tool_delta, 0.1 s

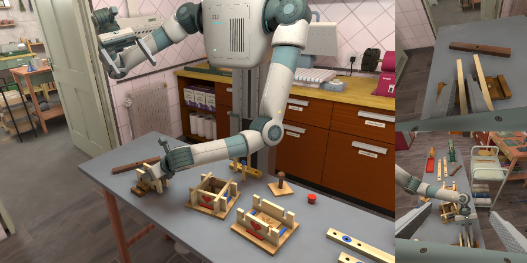R -231 189 954, 51 62 -60, -81 11 -58, 128. L -241 603 896, -61 57 54, 66 0 75, 24. Base. Camera 1491, -3 43 90, 100 7 0

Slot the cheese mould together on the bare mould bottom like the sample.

R500500500500500500500 L495500513500500500500 B500500500
